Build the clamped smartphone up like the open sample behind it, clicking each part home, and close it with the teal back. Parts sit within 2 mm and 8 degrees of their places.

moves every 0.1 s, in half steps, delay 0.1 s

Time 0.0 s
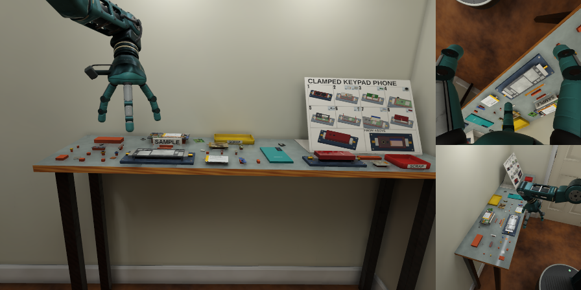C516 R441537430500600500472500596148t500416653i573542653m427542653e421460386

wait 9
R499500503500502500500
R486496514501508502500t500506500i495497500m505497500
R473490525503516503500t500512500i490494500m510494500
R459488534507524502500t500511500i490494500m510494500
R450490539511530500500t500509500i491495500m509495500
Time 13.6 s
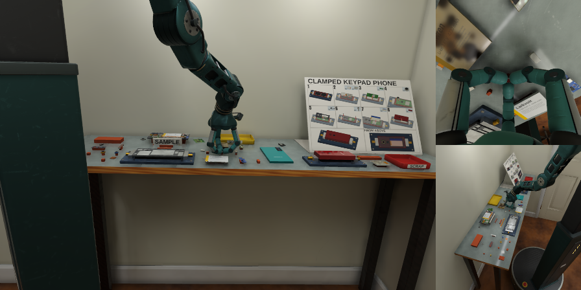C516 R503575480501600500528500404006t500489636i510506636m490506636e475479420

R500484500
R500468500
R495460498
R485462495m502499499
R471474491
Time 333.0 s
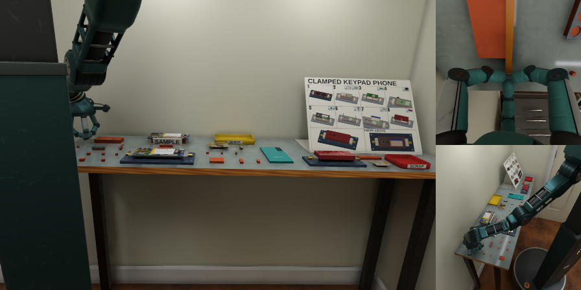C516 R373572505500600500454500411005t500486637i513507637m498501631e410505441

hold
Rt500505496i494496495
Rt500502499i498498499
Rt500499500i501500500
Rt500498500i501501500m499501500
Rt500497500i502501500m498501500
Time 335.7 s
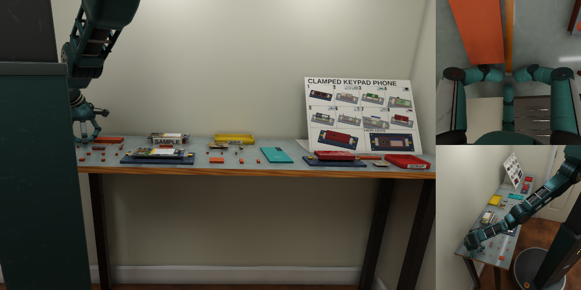C516 R373576504500600500446500416021t500481637i516509636m484509636e408501443

Rt500505500
Rt500505500i496498500m504498500
Rt500501500i498499500m502499500
Rt500502497i496497497m504498497
Rt500506495i491495493m507496494
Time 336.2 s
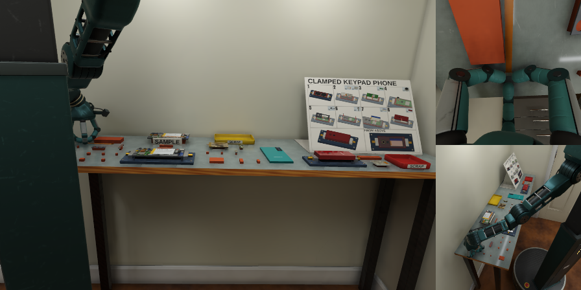C516 R373576504500600500446500416012t500486637i513508637m488507636e408501443

Rt500509493i488493490m510494491
Rm508496494
Rt500510494m505497497
Rm502499500
hold
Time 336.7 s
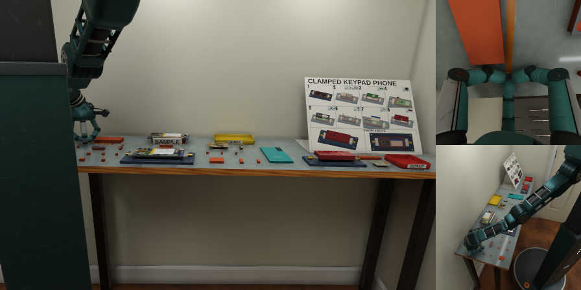C516 R373576504500600500446500416004t500486637i513508636m498501628e408501443

hold
R501494497
R501486497
R499478498
R500476500t500510492i490494494m500500501
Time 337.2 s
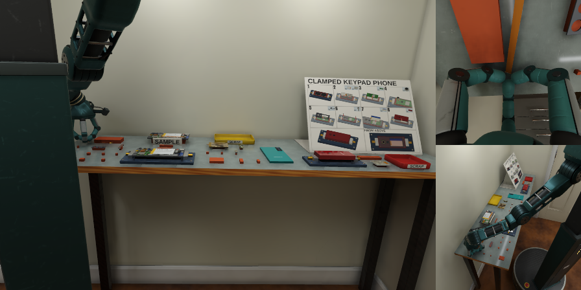C516 R373574504500600500446500416003t500485638i511507634m499501629e408502442

R501486502500496500500i492495497m499500501
R500496506500494500500t500509492i493496499
R500500506499492498500i494496499m499501501
R498500507500494500500t500509492i495497499m498501501
R499502504500496500500t500509492i496497499m498501501
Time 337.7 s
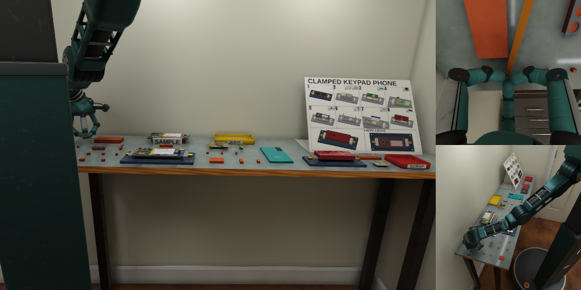C516 R373571505501600500450500413004t500485639i511506634m497502631e409503442

R501504502i496497499
R501504502500498500500i497497500
Ri497497499
Ri496496499
Ri493495496
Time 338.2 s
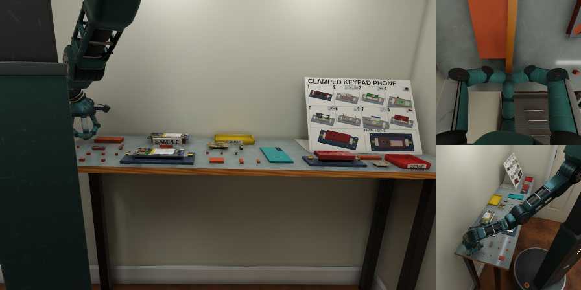C516 R373572506501600500452500412006t500487636i514508638m495503631e409502443

Rt500507495i488492491m502499499
R499500498500504500500i487491488m504498497
R499500498500506500500t500504499
Rt500505499i485492487m506497497
R502500499500502500500
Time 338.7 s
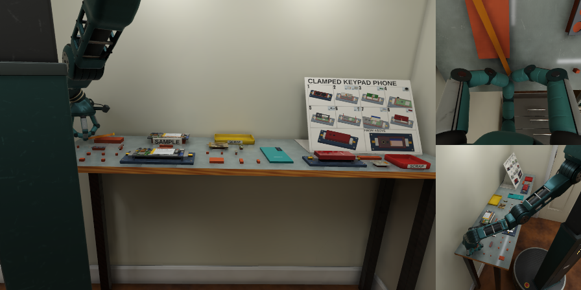C516 R373572505501600500450500414004t500491632i513508639m495503632e408502443

hold
hold
R500496500506498504500t500504499i487493488m504498497
R500494500514498510500t500503500i488493489m503498498
R501494497518496515500i489493490
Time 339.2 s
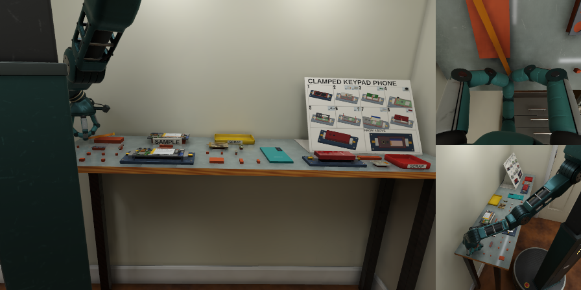C516 R373572506498600503450501414004t500491632i513508640m495503632e409504442

R503494497521496516500m502499499
R504492499523496517500i489494490
R502492499526496518500t500502500
R502492499528498519500
R503494497529498521500i490494491m501499499
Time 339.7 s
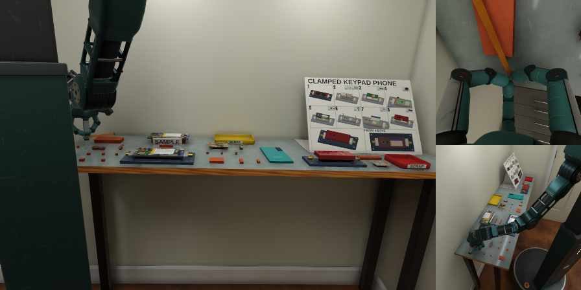C516 R373569506483596523452512413004t500491633i513508640m495503632e419519431

R503494497531498521500
R504494499531498521500
R502494499531498521500
R502496499529500521500
R502496499529500521500
